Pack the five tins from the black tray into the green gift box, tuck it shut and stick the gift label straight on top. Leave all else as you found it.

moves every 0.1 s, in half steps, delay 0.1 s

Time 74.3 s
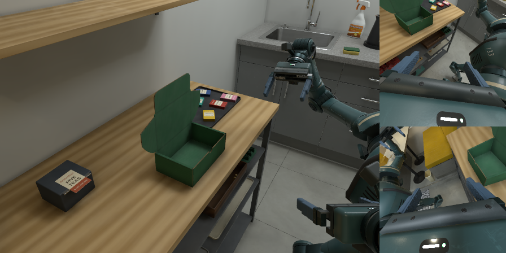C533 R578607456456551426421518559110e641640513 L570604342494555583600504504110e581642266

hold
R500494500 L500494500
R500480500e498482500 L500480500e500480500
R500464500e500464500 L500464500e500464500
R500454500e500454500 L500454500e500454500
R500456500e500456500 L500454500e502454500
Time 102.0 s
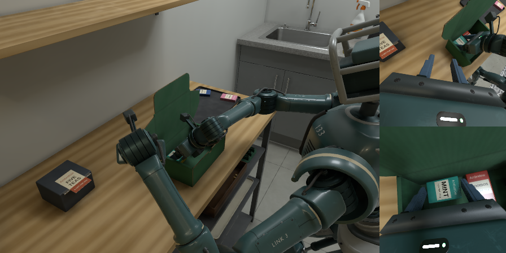C533 R488662449444575534552500585085e572625482 L472622401491569572599500513041e519636328

R509452495
R521430494
R532422498500500500494
R545438527
R553466558500498500490
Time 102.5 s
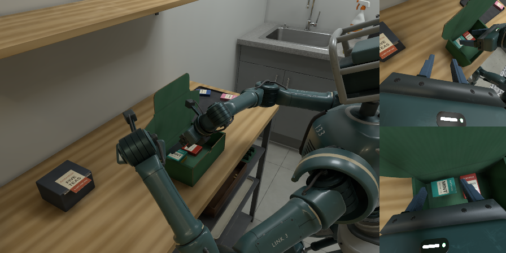C533 R495646450444575534552500585079e574617487 L472622400491569572599500513041e519636328

R558488582
R561496592500498500494
R563498594500498500500
R563500595500498498496
R557502596500498498500
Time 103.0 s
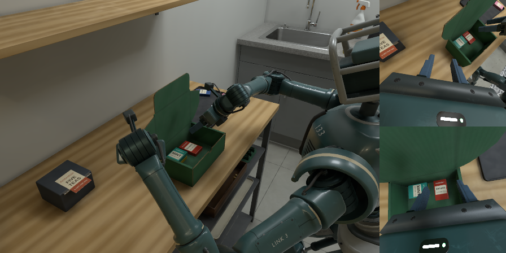C533 R512644473443575533550500587063e588618512 L472622401491569572599500513041e519636328

R549502599500496500500
R544506602500496500500
R540506604500496500500
R538508604502494500500
R538512602502494498500
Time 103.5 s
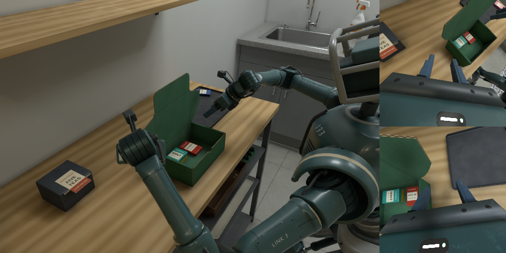C533 R524645500441575530546500589063e611622531 L472622401491569572599500513041e519636328

R540514600500496498500
R544516600500496500500
R546518600500494500500
R544518600500494500500
R544518600500494500500
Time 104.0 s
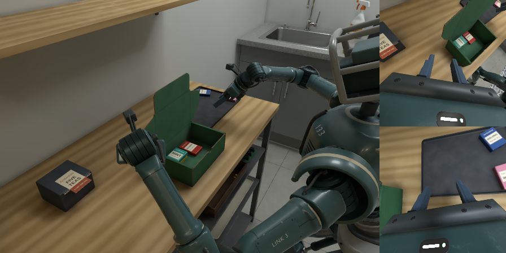C533 R536649527440576527541500591063e636626539 L472622401491569572599500513041e519636328

R544518600e581496507
R544518600500496500500
R544516600500494500500
R544518600500494500500
R543518594500494500500
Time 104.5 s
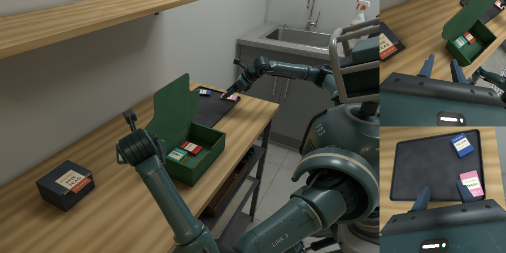C533 R548654554439576524537500593063e655626539 L472622401491569572599500513041e519636328

R535514577
R524510556502498500500
R513506529
R505502509
R500500500500500500500
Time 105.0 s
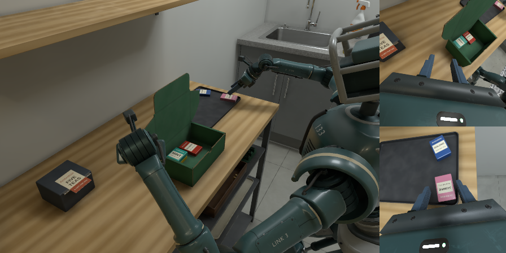C533 R554656566438575523535500594063e660626539 L472622401491569572599500513041e519636328

hold
R498502500
R493510505
R487522508
R483530508
R485532508
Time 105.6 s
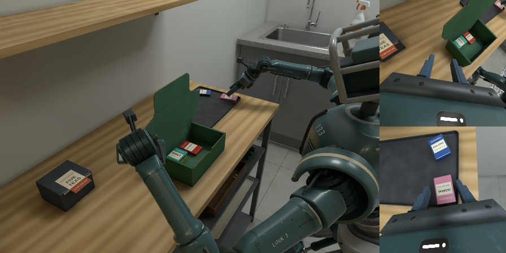C533 R552660568438575523535500594063e658628539 L472622401490569572599500513041e519636328

R491526505
R494516503
R498506502500502500500
hold
hold
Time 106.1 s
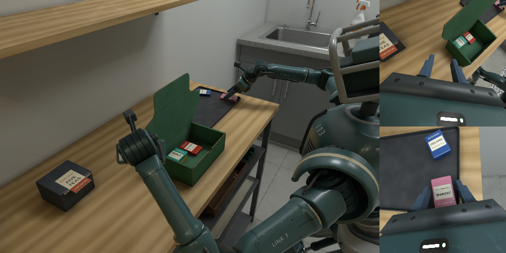C533 R551664568439575523535500594063e657629539 L472622401491569572599500513041e519636328

R500500500500500500481
hold
hold
hold
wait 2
R502484498500500500490
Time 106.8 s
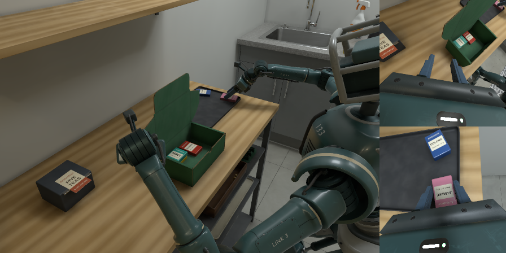C533 R551664568439575523535500594051e657629539 L472622401491569572599500513041e519636328

R503468494
R500456478
R489454455500502500500
R476462430500504500500
R466472411500506500500e466488504
